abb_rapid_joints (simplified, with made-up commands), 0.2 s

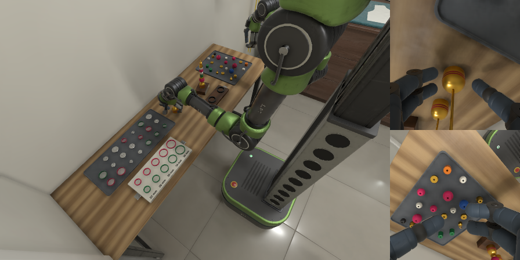R joints 26 -11 133 -4 -81 -160, 409 -362 981, 12 12 -98, -73 69 0, 24, tips 0 -21 129, 12 20 131, -12 20 131. L joints -5 2 98 -7 -58 -146, 561 153 857, 10 -26 -96, 93 36 0, 44, tips 0 31 146, 12 -30 147, -12 -30 147. Torso joints 683. Base. Camera 29 603 1629, 38 -42 -82, -82 -57 -8
T_ROB_R: MoveAbsJ [25.8,-10.9,133.2,-3.9,-81.1,-159.5], v10, fine, tool0;
T_ROB_R: g_MoveTo 24.1;
T_ROB_R: Set_thumb [0.0,-20.9,129.3];
T_ROB_R: Set_index [11.5,20.3,130.8];
T_ROB_R: Set_middle [-11.5,20.3,130.9];
T_ROB_L: MoveAbsJ [-5.3,1.8,97.9,-6.7,-57.6,-146.2], v10, fine, tool0;
T_ROB_L: g_MoveTo 43.6;
T_ROB_L: Set_thumb [0.0,30.9,145.6];
T_ROB_L: Set_index [11.5,-29.9,146.7];
T_ROB_L: Set_middle [-11.5,-29.9,146.6];
Set_torso [683.3];
Set_base [0.0,0.0,0.0];

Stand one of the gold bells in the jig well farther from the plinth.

T_ROB_R: g_MoveTo 24.0;
T_ROB_R: Set_thumb [0.0,-21.1,129.3];
T_ROB_R: Set_index [11.5,20.4,130.4];
T_ROB_R: Set_middle [-11.5,20.4,130.4];
T_ROB_L: MoveAbsJ [-6.6,2.4,95.7,-7.9,-56.1,-144.4], v80, fine, tool0;
T_ROB_L: g_MoveTo 21.1;
T_ROB_L: Set_thumb [0.0,18.6,145.6];
T_ROB_L: Set_index [11.5,-17.7,146.7];
T_ROB_L: Set_middle [-11.5,-17.7,146.6];
